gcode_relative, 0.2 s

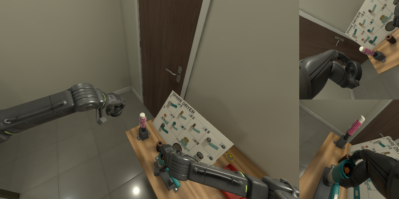R 369 -70 139, 0 0 -100, 98 19 0, 52, tips 12 7 104, 20 71 105, 5 71 105, -9 34 48, -18 34 43. L 502 160 342, 24 23 -94, -69 73 0, 52, tips 13 -7 105, 20 -71 105, 5 -72 106, -8 -36 47, -18 -35 42. Base. Camera 136 1 760, 72 0 -69, 1 -100 0

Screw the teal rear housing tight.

T1 G91 G1 X0.0 Y0.0 Z0.0 A0.1 B0.1 C0.5 S37.2
T1 M100 (thumb) -1.3 -15.4 2.8
T1 M100 (index) 1.3 8.8 0.9
T1 M100 (middle) 0.0 7.0 1.7
T1 M100 (ring) -0.3 1.3 -0.5
T1 M100 (little) -0.3 1.0 0.0
T2 G91 G1 X0.0 Y0.0 Z0.0 A0.0 B0.0 C0.0 S37.6
